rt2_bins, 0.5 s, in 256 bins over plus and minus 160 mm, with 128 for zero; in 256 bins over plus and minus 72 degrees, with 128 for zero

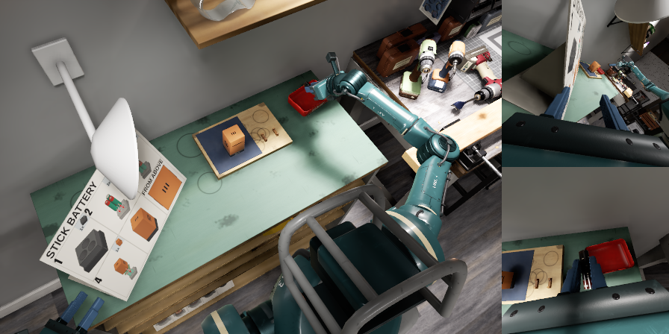R 637 -404 1025, 67 9 -74, 13 -99 0, 17. L 340 464 1021, 58 -80 -15, -67 -57 48, 56. Base. Camera 27 227 2014, 39 -27 -88, -50 -87 4

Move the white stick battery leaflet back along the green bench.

0 134 93 127 128 128 102 254 147 159 124 127 129 128 125 128 128 128
